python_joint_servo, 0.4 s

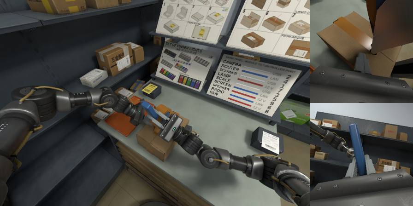R joints 34 32 -78 115 27 13 14, 456 14 311, 38 80 47, 72 -58 39, 22. L joints 79 25 -106 83 -30 23 56, 544 21 120, -10 -74 -67, -99 14 0, 0. Torso joints 818. Base. Head 0 45. Camera 129 0 697, 71 0 -71, 0 -100 0
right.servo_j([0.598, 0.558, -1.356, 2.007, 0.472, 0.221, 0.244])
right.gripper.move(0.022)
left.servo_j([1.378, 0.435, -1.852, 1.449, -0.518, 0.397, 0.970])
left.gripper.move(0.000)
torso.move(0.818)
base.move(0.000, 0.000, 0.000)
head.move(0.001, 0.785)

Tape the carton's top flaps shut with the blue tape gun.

right.servo_j([0.581, 0.515, -1.423, 2.049, 0.478, 0.175, 0.109])
right.gripper.move(0.000)
left.servo_j([1.373, 0.428, -1.858, 1.439, -0.523, 0.392, 0.971])
